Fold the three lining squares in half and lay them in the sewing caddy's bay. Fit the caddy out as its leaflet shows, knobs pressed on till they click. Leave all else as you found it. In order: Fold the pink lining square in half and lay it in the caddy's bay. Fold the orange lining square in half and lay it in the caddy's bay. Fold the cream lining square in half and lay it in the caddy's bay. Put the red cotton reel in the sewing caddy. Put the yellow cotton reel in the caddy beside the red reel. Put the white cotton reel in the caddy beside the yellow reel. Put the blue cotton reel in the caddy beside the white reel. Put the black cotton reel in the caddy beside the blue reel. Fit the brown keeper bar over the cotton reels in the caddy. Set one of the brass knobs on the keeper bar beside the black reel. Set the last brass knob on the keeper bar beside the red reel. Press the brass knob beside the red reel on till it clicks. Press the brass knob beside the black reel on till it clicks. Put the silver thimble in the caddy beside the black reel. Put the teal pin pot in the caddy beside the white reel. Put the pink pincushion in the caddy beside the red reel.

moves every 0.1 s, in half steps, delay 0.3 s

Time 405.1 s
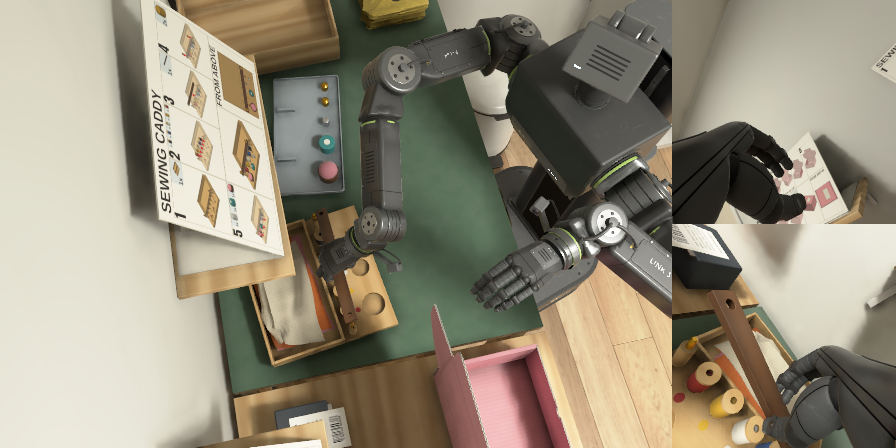C569 R486834350493599509410498457020t513521604i521555606m507553605r492536547l482535543e516775431 L545743314429554456546584529026t513480604i518441605m504441605r489440602l477439592e647767303

R502504502492498498500
R501508504489498496500
R499512504485498493500
R500516502481498492500
R500518502479500492500
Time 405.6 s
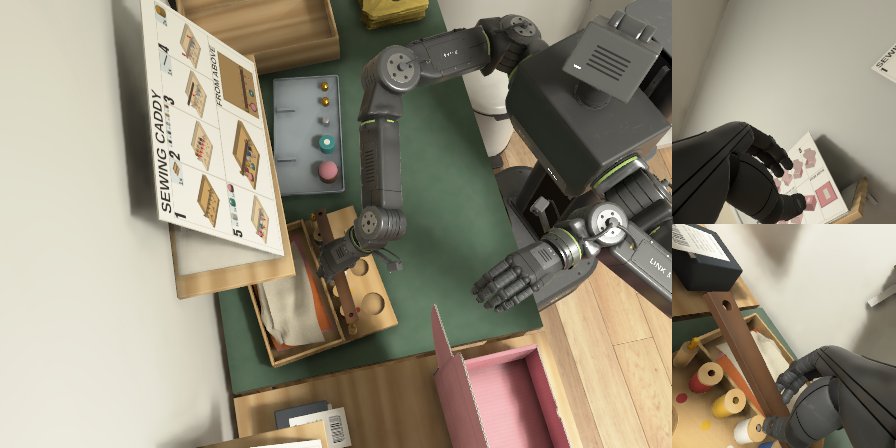C569 R486835350494600506410497458020t513521604i521555606m507553605r492536547l482535543e515776433 L545743314429554456546584529026t513480604i518441605m504441605r489440602l477439592e647767303

R502518502479500492500t501535485m498488495
R501514504481498492500
R501512504485498493500
R501510504489498494500
hold
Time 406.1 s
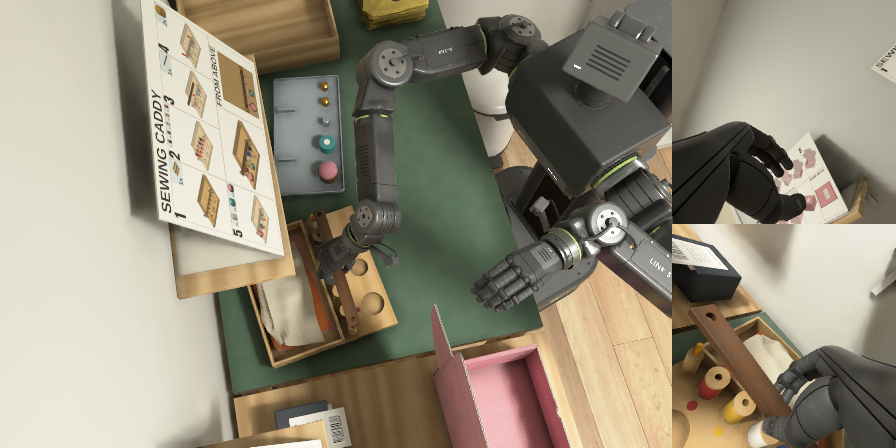C569 R486838350500600493409497458020t513521604i521555606m506553605r492536547l482535543e512779438 L545743314429554456546584529026t513480604i518441605m504441605r489440602l477439592e647767303

hold
hold
R502498502
R509498504498500500500
R519498508t502535485i496478491
R521496508500500500500
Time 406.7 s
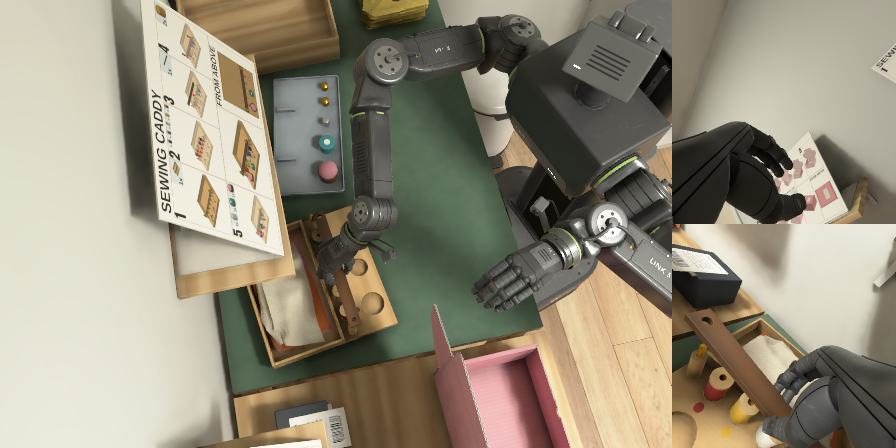C569 R486839350503599488409498458020t512521604i521555606m506553605r492536547l482535543e511780440 L545743314429554456546584529026t513480604i518441605m504441605r489440602l477439592e647767303

R517494507504500503500
R511488504509500504500t504535484
R506484501517500507500
R504480501522500511500e521476466
R504480499522500511500
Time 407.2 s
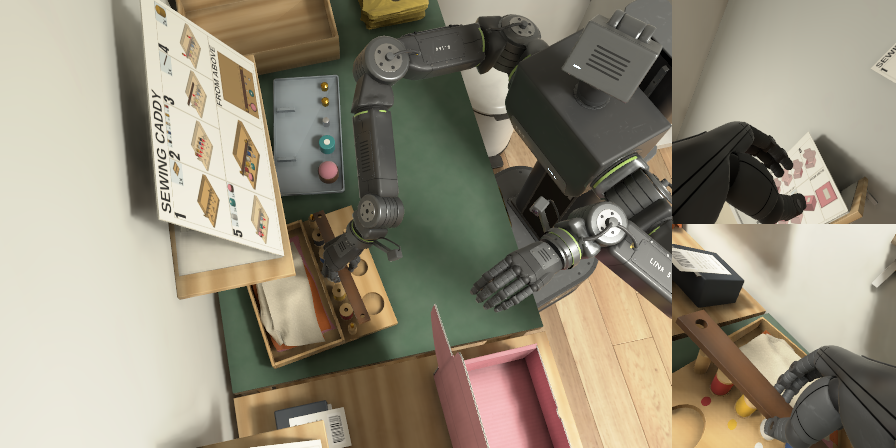C569 R490839351502599490409497459020t510521604i520554606m506554605r492536547l482535543e511778440 L545743314429554456546584529026t513480604i518441605m504441605r489440602l477439592e647767303

R502484500518500510500t506535484m498487494
R502490502513500507500
hold
hold
hold
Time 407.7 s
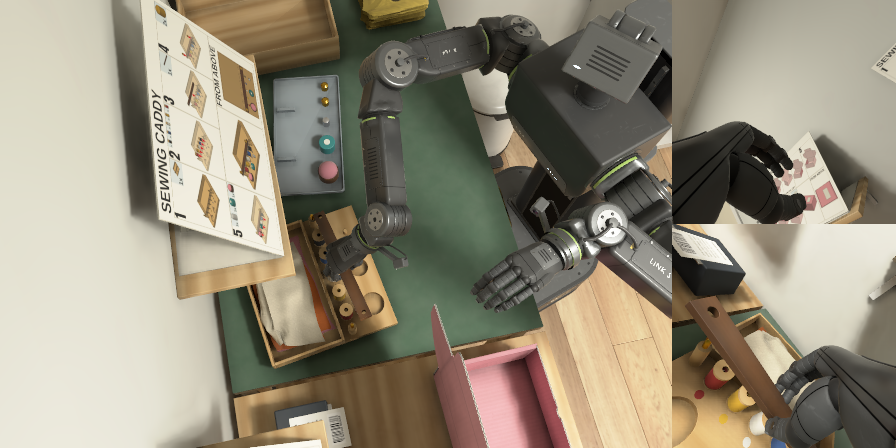C569 R490836351495600504409497459020t510521604i520554606m505554606r492536547l482535543e515775434 L545743314429554456546584529026t513480604i518441605m504441605r489440602l477439592e647767303

Rt508535484m500486493
hold
hold
R504498503502504500500
R505496503504508501500
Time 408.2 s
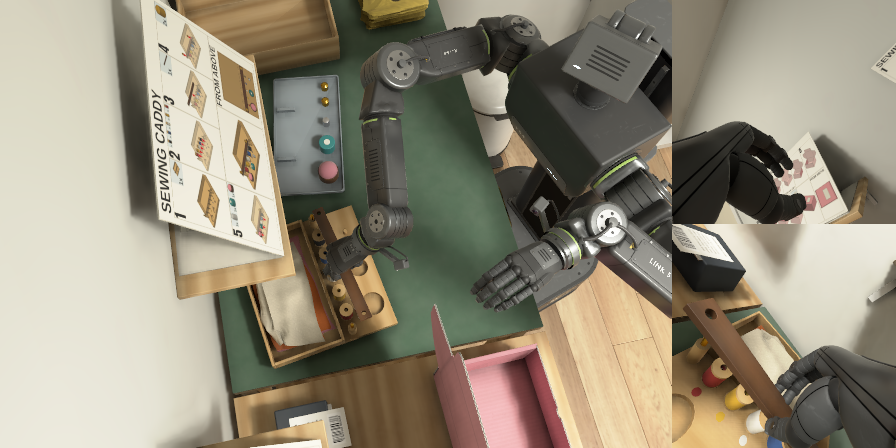C569 R490835351495600505409497458020t511521604i520554606m505554605r492536547l482535543e515774433 L545743314429554456546584529026t513480604i518441605m504441605r489440602l477439592e647767303

R506490501509508504500
R504486499517508507500
R500484498521506508500
R495484497521504508500e529490457
R487488495517502507500e528490463
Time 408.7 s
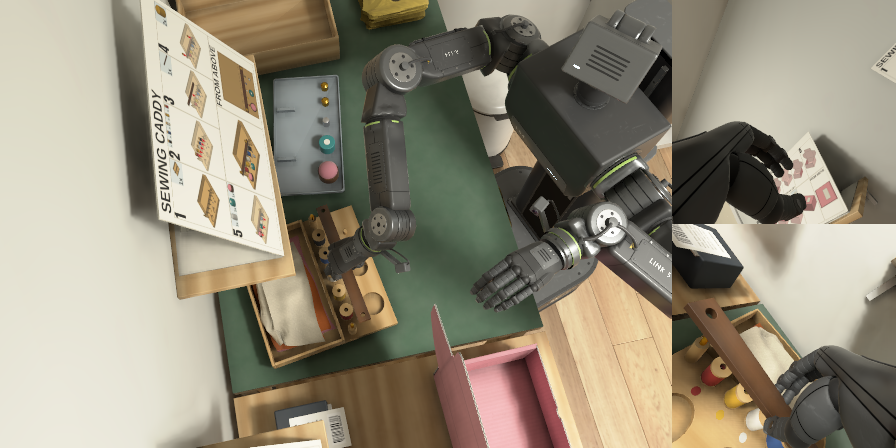C569 R490834351493599510407498462020t512521604i520554606m505554605r492536547l482535543e517774430 L545743314429554456546584529026t513480604i518441605m504441605r489440602l477439592e647767303

R479492494511500506500e523494468
R475496493
R475498495
R480500496
R488502500
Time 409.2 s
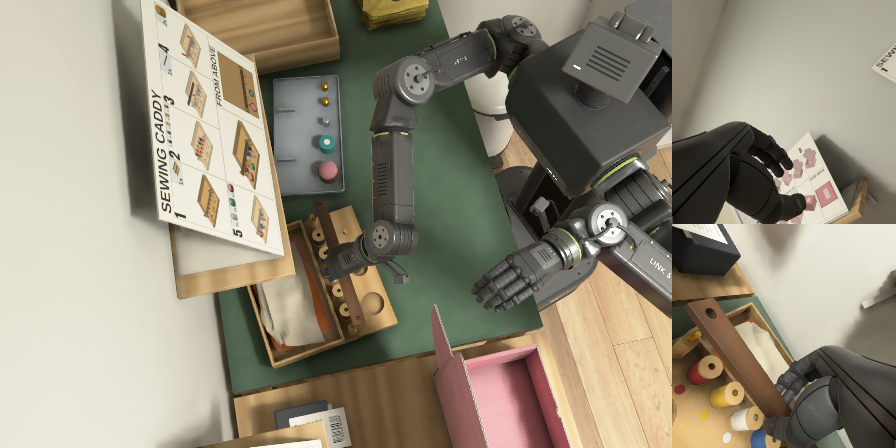C569 R487833350489597521407498463020t512521604i520554606m505554605r492536547l482535543e522772423 L545743314429554456546584529026t513480604i518441605m504441605r489440602l477439592e647767303

hold
R498500502
hold
R500498502500500500500t508535484
hold
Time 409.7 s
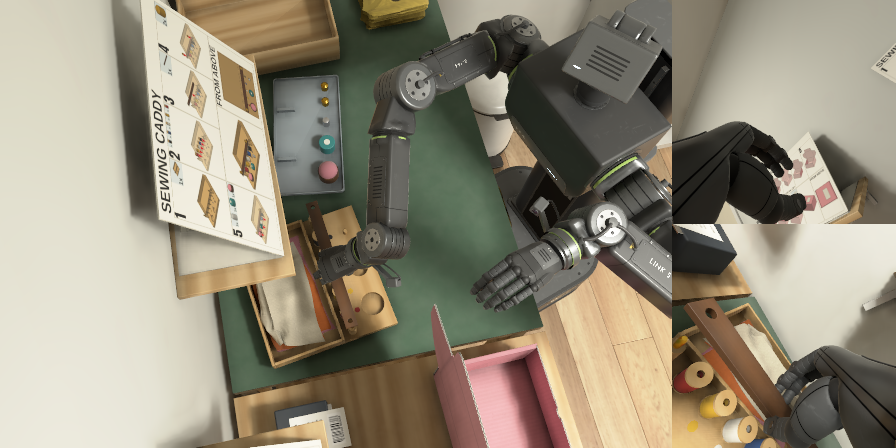C569 R484833349489597522407497463020t512521604i520554606m505554605r492536547l482535543e522773422 L545743314429554456546584529026t513480604i518441605m504441605r489440602l477439592e647767303

hold
R501500504
R501502504
R501506504500498502500
R501510504
R501514504500498502500
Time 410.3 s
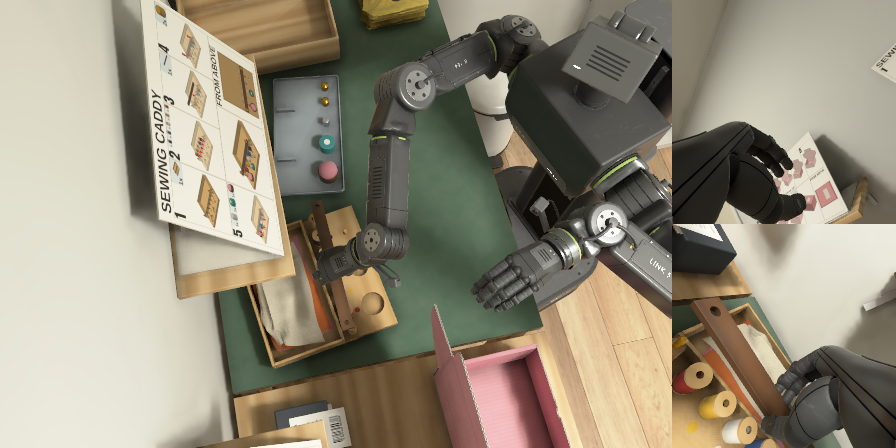C569 R484833349489597522407498463020t514521604i520554606m505553605r492536547l482535543e522774422 L545743314429554456546584529026t513480604i518441605m504441605r489440602l477439592e647767303

R501518504499496504500t504536484m499488495
R502518502501496504500
R502520502501496504500
R502520502
R502520502
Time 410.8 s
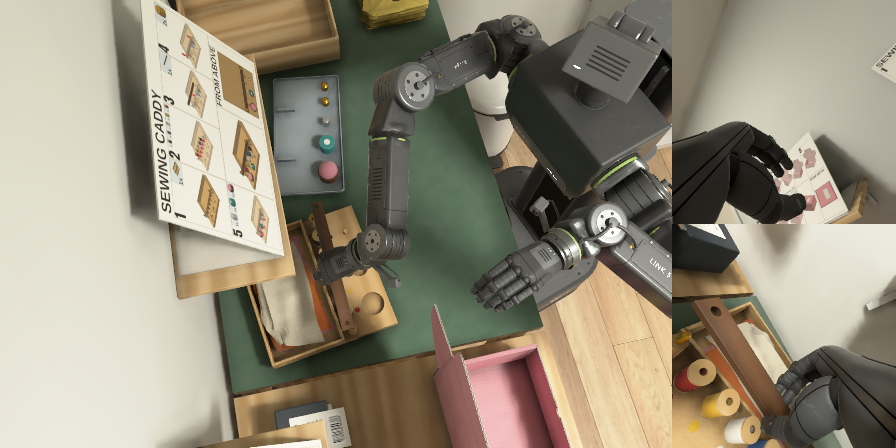C569 R484836349487597521408496462020t514521604i520554606m505553605r492536547l482535543e521775422 L545743314429554456546584529026t513480604i518441605m504441605r489440602l477439592e647767303

R501516504
R501514504
R501510504
R502508502
hold
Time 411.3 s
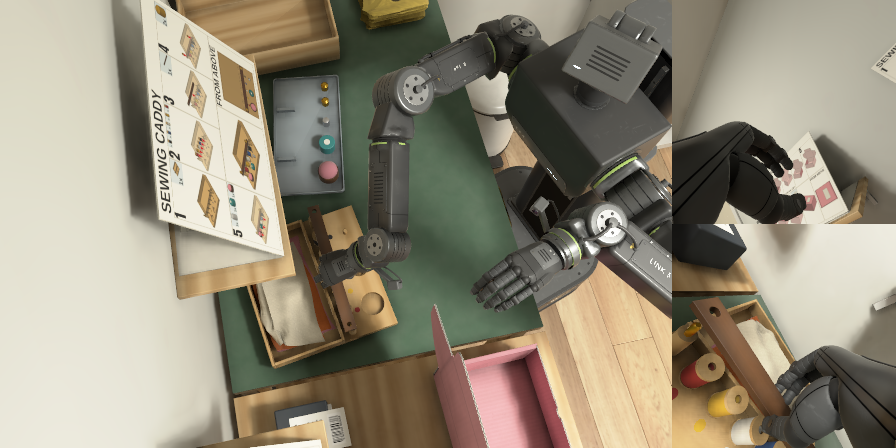C569 R484840349485596522408495460020t514521604i520554606m505553605r492536547l482535543e521776422 L545743314429554456546584529026t513480604i518441605m504441605r489440602l477439592e647767303

hold
hold
Rt504535484
hold
hold
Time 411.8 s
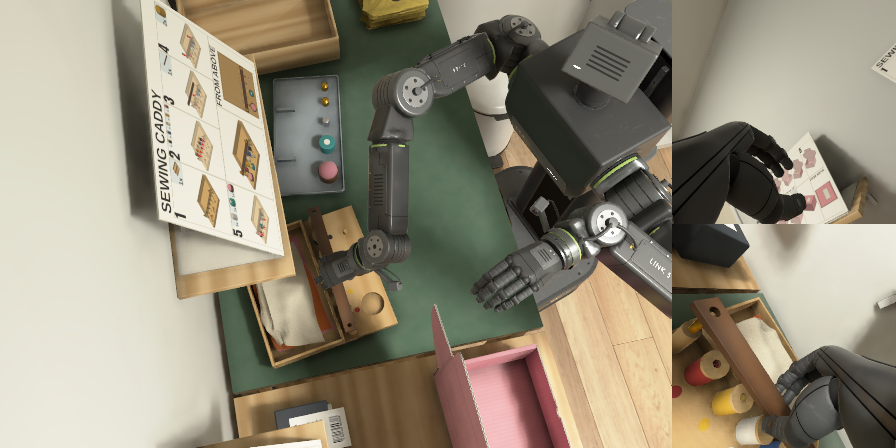C569 R484842349485596522408495460020t514521604i520554606m505553605r492536547l482535543e521777422 L545743314429554456546584529026t513480604i518441605m504441605r489440602l477439592e647767303

R499500504500494500500
R499500504500490500500
R499502504500488500500
R501502504
R501506504
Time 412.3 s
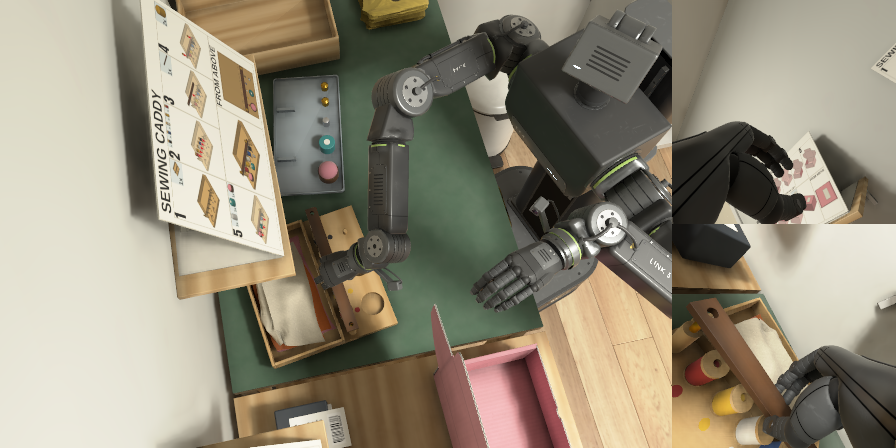C569 R484842349485596522409495458020t512521604i520554606m505553605r492536547l482535543e520777422 L545743314429554456546584529026t513480604i518441605m504441605r489440602l477439592e647767303

R502508502498498500500
R502510502
R502512502
hold
hold
